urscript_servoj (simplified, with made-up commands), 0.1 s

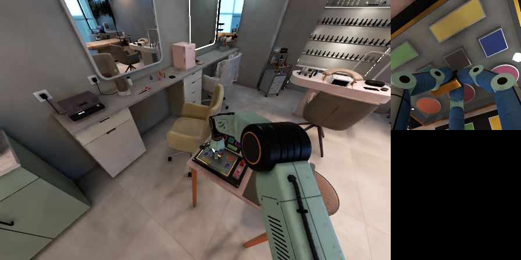R joints -27 47 74 -8 55 19, 532 262 41, 0 -6 -100, 98 22 -1, 8, tips 0 -13 145, 8 5 143, -10 8 145. Torso joints 286. Base. Camera 48 235 689, 69 22 -69, 31 -95 0
servoj([-0.4684, 0.8255, 1.2871, -0.1356, 0.9522, 0.3282])
rq_move(241)
set_thumb([0.000, -0.013, 0.145])
set_index([0.008, 0.005, 0.143])
set_middle([-0.010, 0.008, 0.145])
set_torso([0.286])
set_base([0.000, 0.000, 0.0000])

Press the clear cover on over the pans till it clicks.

servoj([-0.4669, 0.8197, 1.2935, -0.1357, 0.9519, 0.3259])
rq_move(223)
set_thumb([0.000, 0.010, 0.131])
set_index([-0.017, -0.010, 0.123])
set_middle([0.019, -0.011, 0.121])
set_base([0.000, 0.000, -0.0002])
